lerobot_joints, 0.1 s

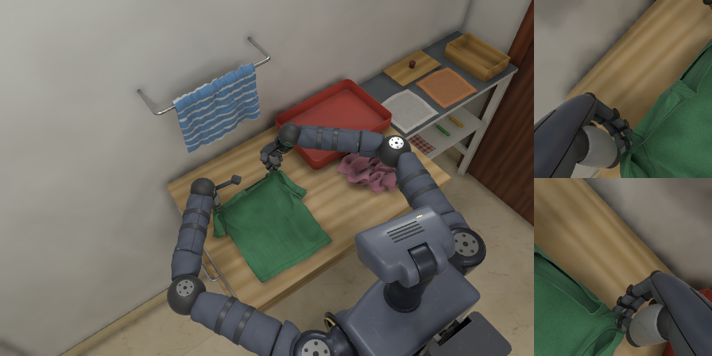R joints 95 17 -95 62 84 -67 36, 680 -59 881, -21 0 -98, 96 21 -20, 0, tips 15 47 121, 23 57 125, 4 58 125, -13 52 122, -28 54 109. L joints 98 35 -98 74 87 -64 30, 661 184 878, -21 0 -98, -96 21 20, 0, tips 17 -46 122, 22 -58 126, 5 -53 125, -13 -49 122, -28 -51 109. Torso joints 563. Base. Camera -118 374 2099, 52 -26 -81, -54 -84 -8
{"right_j1.pos": 95.5, "right_j2.pos": 16.7, "right_j3.pos": -94.8, "right_j4.pos": 61.9, "right_j5.pos": 83.6, "right_j6.pos": -67.5, "right_j7.pos": 36.2, "right_grip.pos": 0, "right_thumb_x.pos": 14.6, "right_thumb_y.pos": 46.6, "right_thumb_z.pos": 121.1, "right_index_x.pos": 22.6, "right_index_y.pos": 57.2, "right_index_z.pos": 125.1, "right_middle_x.pos": 4.4, "right_middle_y.pos": 58.0, "right_middle_z.pos": 125.2, "right_ring_x.pos": -12.7, "right_ring_y.pos": 51.6, "right_ring_z.pos": 121.5, "right_little_x.pos": -27.9, "right_little_y.pos": 53.8, "right_little_z.pos": 109.3, "left_j1.pos": 97.7, "left_j2.pos": 34.9, "left_j3.pos": -98.4, "left_j4.pos": 74.1, "left_j5.pos": 87.1, "left_j6.pos": -64.5, "left_j7.pos": 29.9, "left_grip.pos": 0, "left_thumb_x.pos": 17.0, "left_thumb_y.pos": -45.7, "left_thumb_z.pos": 121.8, "left_index_x.pos": 22.1, "left_index_y.pos": -57.6, "left_index_z.pos": 126.4, "left_middle_x.pos": 5.5, "left_middle_y.pos": -53.5, "left_middle_z.pos": 124.7, "left_ring_x.pos": -12.9, "left_ring_y.pos": -49.1, "left_ring_z.pos": 121.9, "left_little_x.pos": -27.8, "left_little_y.pos": -51.0, "left_little_z.pos": 109.4, "t1.pos": 562.6, "forward.pos": 0.0, "left.pos": 0.0, "turn_left.pos": 0.0}

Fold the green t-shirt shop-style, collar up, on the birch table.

{"right_j1.pos": 95.0, "right_j2.pos": 16.5, "right_j3.pos": -94.8, "right_j4.pos": 61.2, "right_j5.pos": 83.4, "right_j6.pos": -67.1, "right_j7.pos": 35.8, "right_grip.pos": 0, "right_thumb_x.pos": 20.6, "right_thumb_y.pos": 78.4, "right_thumb_z.pos": 100.6, "right_index_x.pos": 19.8, "right_index_y.pos": 34.9, "right_index_z.pos": 113.9, "right_middle_x.pos": 4.9, "right_middle_y.pos": 45.1, "right_middle_z.pos": 119.1, "right_ring_x.pos": -12.7, "right_ring_y.pos": 52.3, "right_ring_z.pos": 121.5, "right_little_x.pos": -27.8, "right_little_y.pos": 54.2, "right_little_z.pos": 109.3, "left_j1.pos": 97.4, "left_j2.pos": 34.6, "left_j3.pos": -98.4, "left_j4.pos": 73.1, "left_j5.pos": 87.4, "left_j6.pos": -64.7, "left_j7.pos": 29.2, "left_grip.pos": 0, "left_thumb_x.pos": 20.5, "left_thumb_y.pos": -79.0, "left_thumb_z.pos": 100.6, "left_index_x.pos": 19.0, "left_index_y.pos": -30.9, "left_index_z.pos": 113.6, "left_middle_x.pos": 5.1, "left_middle_y.pos": -42.2, "left_middle_z.pos": 118.5, "left_ring_x.pos": -12.9, "left_ring_y.pos": -49.1, "left_ring_z.pos": 121.9, "left_little_x.pos": -27.0, "left_little_y.pos": -51.6, "left_little_z.pos": 108.7, "t1.pos": 562.5, "forward.pos": 0.0, "left.pos": 0.0, "turn_left.pos": 0.0}
